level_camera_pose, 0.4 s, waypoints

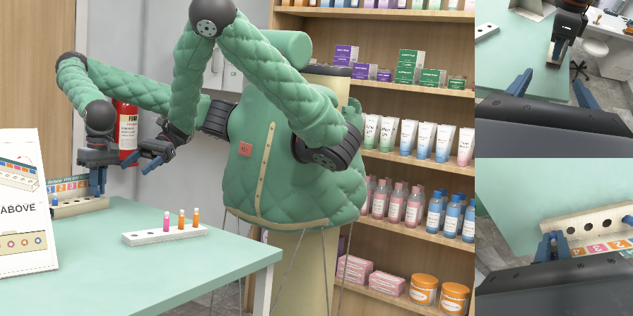R -354 417 1527, 0 100 -1, -61 0 -80, 14. L -271 368 1631, -54 46 -71, -79 1 61, 80. Camera 467, 2 19 98, 100 -8 0
R412604632500600499439500420014 L432592658446546429421501561080

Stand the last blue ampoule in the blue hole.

R412605632500600500439500421024
